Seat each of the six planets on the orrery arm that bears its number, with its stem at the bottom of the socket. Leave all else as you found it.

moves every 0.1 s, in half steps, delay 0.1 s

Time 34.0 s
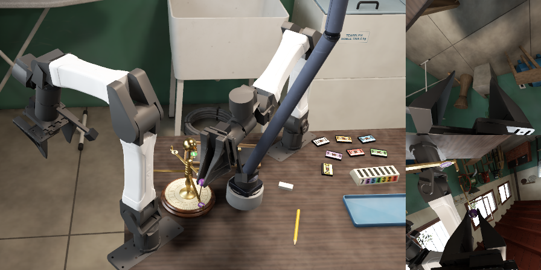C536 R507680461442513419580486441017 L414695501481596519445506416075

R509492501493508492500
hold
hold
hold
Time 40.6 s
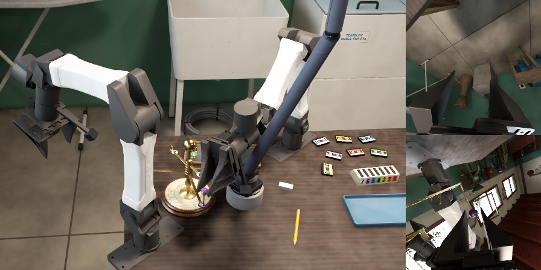C536 R509688462438509422575478438030 L414695501481596519445506416075

hold
hold
R500488504493494503500
R499468507484488504500
R491434506481482501500
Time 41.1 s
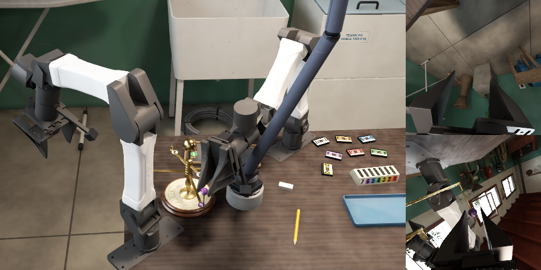C536 R508687462439507421576477440030 L414695501481596519445506416075

R482404503484480493500
R476388503491480489500
R476382505497484488507
R484394519503486486500
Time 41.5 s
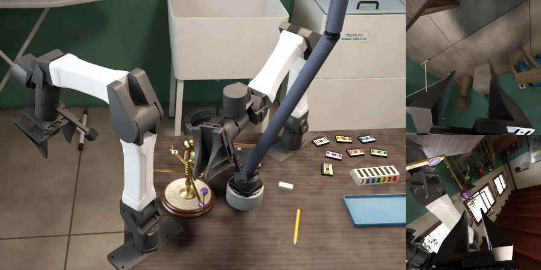C536 R506675463449505414581470450030 L414695501481596519445506416075

R491408532507488484500
R498420544511490485500
R506426552516490485500
R516436560516490487500
